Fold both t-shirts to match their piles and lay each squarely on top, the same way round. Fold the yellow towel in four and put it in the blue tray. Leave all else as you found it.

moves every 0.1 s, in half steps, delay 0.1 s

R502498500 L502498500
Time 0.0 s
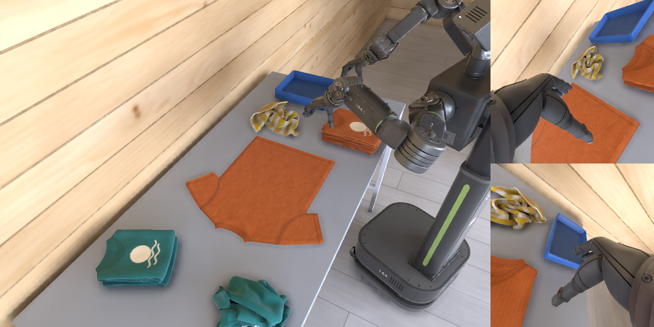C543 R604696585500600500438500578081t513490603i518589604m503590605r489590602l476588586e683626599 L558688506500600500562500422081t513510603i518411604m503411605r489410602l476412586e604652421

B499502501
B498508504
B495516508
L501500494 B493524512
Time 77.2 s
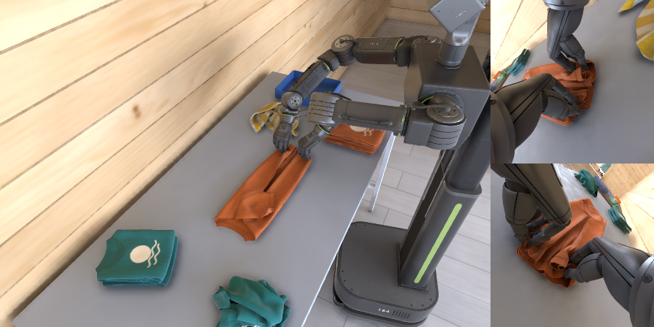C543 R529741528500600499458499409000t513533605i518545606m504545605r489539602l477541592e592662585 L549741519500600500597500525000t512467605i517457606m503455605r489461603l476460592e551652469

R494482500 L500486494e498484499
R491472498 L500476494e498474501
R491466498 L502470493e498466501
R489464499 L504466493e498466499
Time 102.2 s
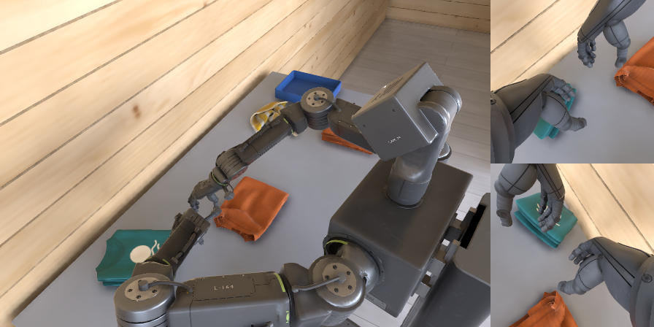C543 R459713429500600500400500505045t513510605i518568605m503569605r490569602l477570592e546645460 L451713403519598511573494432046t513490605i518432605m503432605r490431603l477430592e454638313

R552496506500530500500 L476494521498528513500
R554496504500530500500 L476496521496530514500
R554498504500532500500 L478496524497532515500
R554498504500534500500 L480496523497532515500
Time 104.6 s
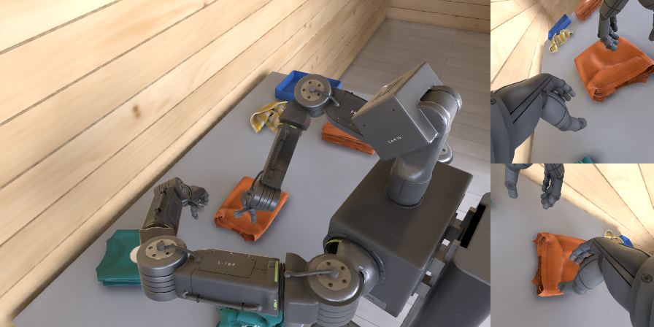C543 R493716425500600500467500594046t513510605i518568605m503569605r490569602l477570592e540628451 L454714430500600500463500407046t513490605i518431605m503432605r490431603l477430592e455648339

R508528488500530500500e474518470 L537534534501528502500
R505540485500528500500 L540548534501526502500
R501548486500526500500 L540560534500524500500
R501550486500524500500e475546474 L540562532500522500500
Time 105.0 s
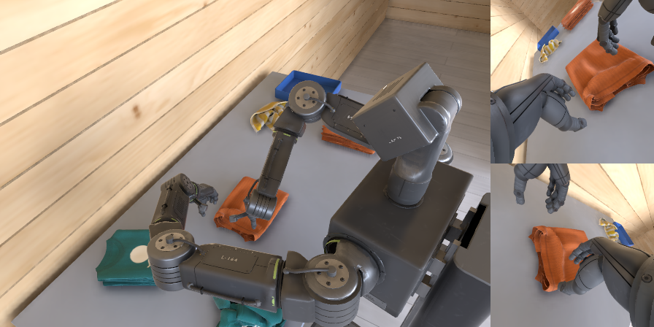C543 R494721423500600500483500599046t513510605i518568605m503569605r490569602l477570592e536629445 L460720436500600500449500414046t513490605i518431605m503432605r490431603l477430592e457653346

R501538489 L529544522
R502520493 L518524511
hold
L504500499501502502500
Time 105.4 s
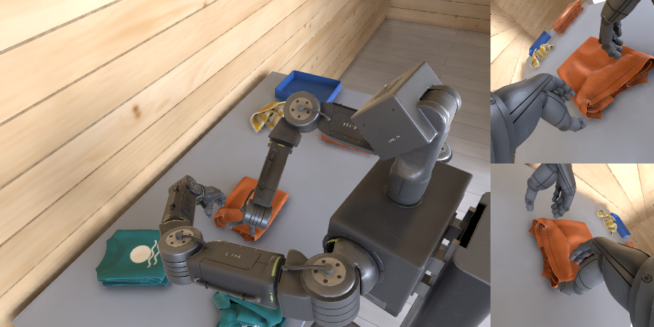C543 R494727422500600500492500600046t513510605i518568605m503569605r490569602l477570592e532635442 L464727439500600500442500418046t513490605i518431605m503432605r490431603l477430592e461659353

hold
hold
hold
hold
R506506500500496500500 L503506503500506500500
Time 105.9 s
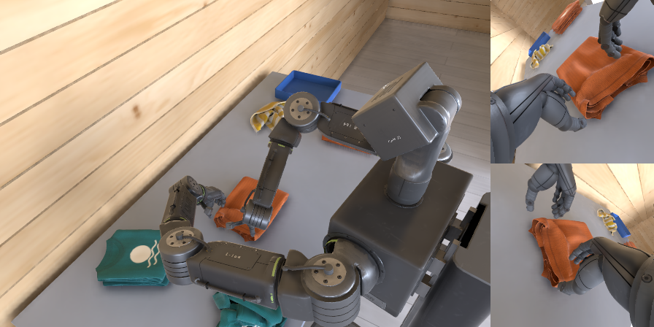C543 R494727422500600500492500600046t513510605i518568605m503569605r490569602l477570592e532635442 L464727439500600500442500419046t513490605i518431605m503432605r490431603l477430592e461659353

R510514502500490500500 L504514505500512500500
R513522502500482500500e505518512 L505522506500518500500
R515526503500478500500e510524521 L505526506500520500500
R513528502500478500500e510530521 L505528506500522500500
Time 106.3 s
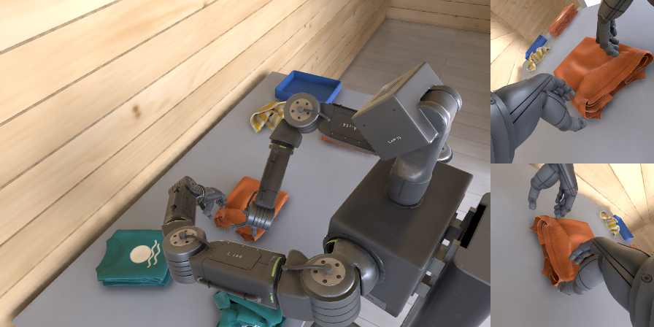C543 R495730422500600500486500599046t513510605i518568605m503569605r490569602l477570592e533636442 L464730440500600500436500423046t513490605i518431605m503432605r490431603l477430592e462661355

R511530501500480500500e507534515 L507530505500520500500
R507532499e506536513 L504532502e522524529
R504534499e503540510 L504532502
R503532500e505540509 L503530500e516510518
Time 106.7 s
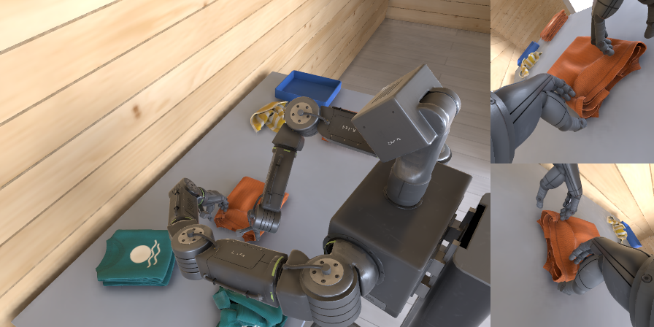C543 R496735422501600500476500597046t513510605i518568605m503569605r490569602l477570592e534641445 L465735441501600500429501430046t513490605i518431605m503432605r490431603l477430592e465666359

R503532500e505540506 L504532499e519520516
R503528500e505536506 L502528499
R503524500 L504524499
R503518500 L504518499m500499501
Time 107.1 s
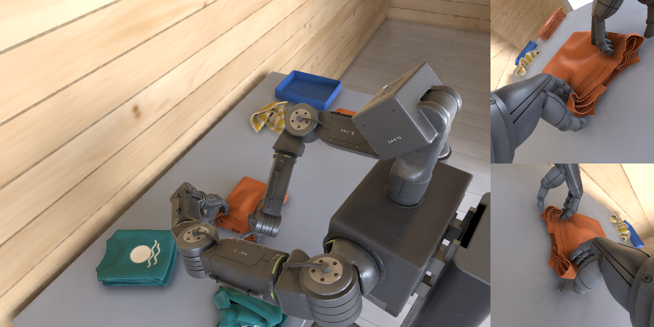C543 R496740422500600500476500597046t513510605i518568605m503568605r490569602l477570592e534647446 L465740441501600501429501430046t513490605i518431605m503432605r490431603l477430592e468668361

Rm500500501 L503514497
Ri500500501
R501512502497498500500 Lm500497502
Ri499500501 Li500499501
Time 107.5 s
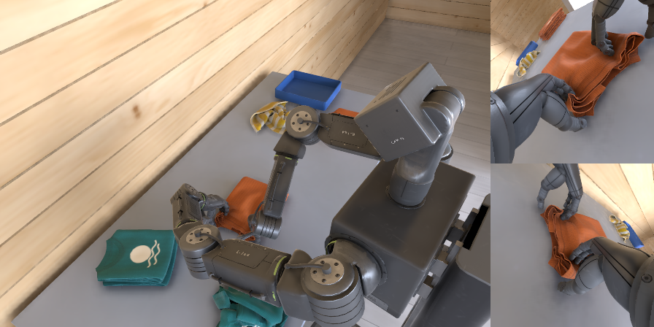C543 R496740422500600502475498597046t513510604i518568605m503568604r490569602l477570592e534648446 L465740441501600502429502430045t513490604i517432605m503433604r490431603l477430592e469670362

Rm500501502 Lm501497502
Ri500501501 Lm501496502
Li501499501
Lm501496502
hold
Ri500502500m500502502 Li500498500m501495502
hold
R503512500502500499500e492502488 L502514499500502497500
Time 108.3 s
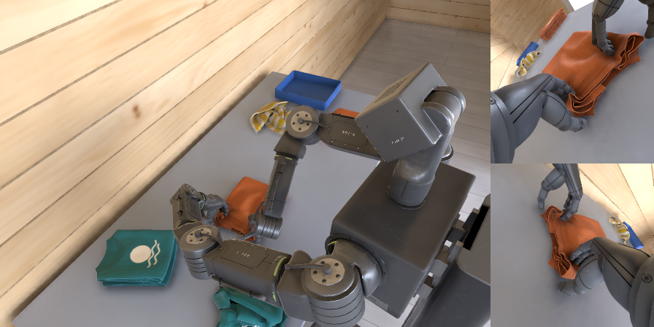C543 R496740422499600502475498597045t513510604i517568606m503568605r490569602l477570592e534648446 L465740441501600502429502430046t513490604i518432606m503433605r490431603l477430592e469670362

R503512497510500502500i500502500e477488464 L500514497506502492500
R503512497517500504500e465482440 L500514497512500487500m500494502
R503512497521502506500m501503501e460480426 L500512494515500484500i500498500
R503510497517502504500e471486441 L502512496512500487500
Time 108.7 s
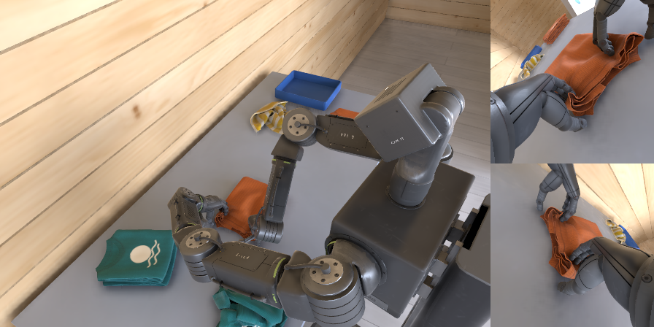C543 R496740422498600509475491596046t513510604i517568606m503568605r490569602l477570592e532647441 L465740441506600507429510430046t513490604i518431606m504432605r490431603l477430592e469672361

Ri500502499e482496460
R503510503504500502500 L503512500i500500499m500497500
Ri500500499 Li500501499
Ri500499500
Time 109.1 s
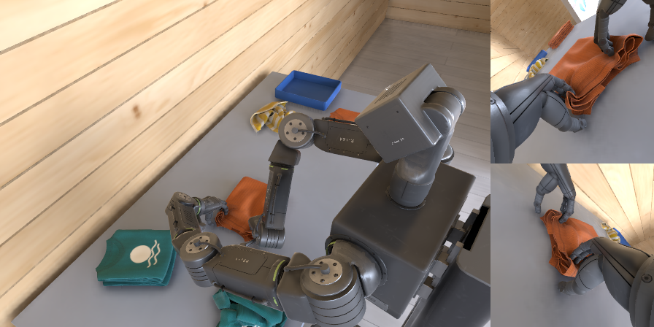C543 R496740422496599515475485596047t513510604i518570605m504570606r490569602l477570592e528644434 L464740441510599511430515431049t512490604i518430605m503428606r490431603l477430592e469674360

Rm499500500 Li500501500m500500499
R501510504t500504501i500496501m499496500r500496500l500497500 Lt501496500i500504500m500504499r500504500l500502500
R501510507t500505500i500495500m500494499r500495500l500496500 L505512503t500495501i500505501m500505500r500505500l500503500
R501510510i500495500r500495500l500496500 L508512503t500495500i500505500m500505500r500505500l500503500
R499510511t500505500i500495500m500494500r500495500l500496500 L510512505i500505500m500505500r500506500l500503500
